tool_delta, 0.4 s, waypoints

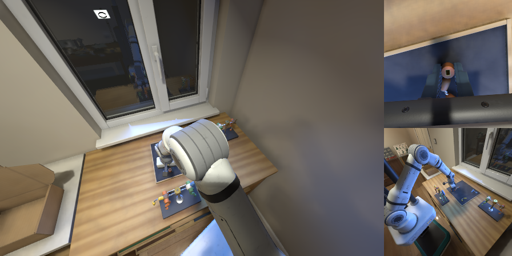R -130 725 336, 0 100 0, -99 0 -16, 18. Base. Head 52 47. Camera 1547, 0 73 68, 100 0 0

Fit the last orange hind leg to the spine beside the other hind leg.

R493481451494503513482 B500500500 E500500
